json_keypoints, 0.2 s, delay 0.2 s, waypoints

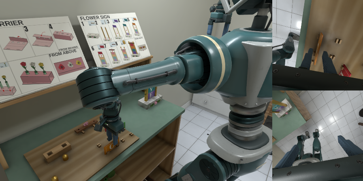R 355 -219 465, 0 0 -100, 0 -100 0, 110. L 256 446 63, 0 1 -100, 93 36 0, 28. Base. Camera -320 621 639, 79 -40 -47, -45 -89 1
{"right": {"points": [354.8, -218.8, 585.2, 354.7, -153.8, 465.2, 354.8, -283.8, 465.2]}, "left": {"points": [256.4, 445.8, 183.3, 278.8, 455.1, 63.4, 234.2, 437.9, 63.2]}, "base": [0.0, 0.0, 0.000]}

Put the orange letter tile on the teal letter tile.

{"right": {"points": [354.6, -218.9, 585.3, 354.6, -153.9, 465.3, 354.7, -283.9, 465.3]}, "left": {"points": [256.4, 444.8, 176.3, 278.9, 454.1, 56.4, 234.2, 436.9, 56.2]}, "base": [-0.7, 0.2, 0.001]}
